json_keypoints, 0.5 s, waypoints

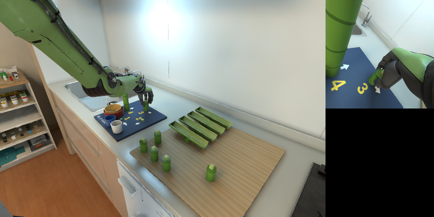R 644 -293 66, 12 -3 -99, 96 -27 12, 24, tips 15 26 124, 22 65 125, 4 66 125, -12 61 122. Base. Camera -267 -493 532, 87 9 -48, 9 -100 -3
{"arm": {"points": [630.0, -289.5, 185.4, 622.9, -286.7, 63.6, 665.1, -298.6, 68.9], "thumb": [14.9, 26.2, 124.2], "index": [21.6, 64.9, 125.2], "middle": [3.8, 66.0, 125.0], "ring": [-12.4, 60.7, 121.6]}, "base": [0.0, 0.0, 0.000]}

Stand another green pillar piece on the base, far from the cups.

{"arm": {"points": [629.4, -290.6, 171.9, 629.0, -288.4, 51.1, 656.8, -296.6, 54.3], "thumb": [17.9, 52.8, 115.7], "index": [20.6, 49.4, 120.2], "middle": [4.0, 56.0, 122.0]}}
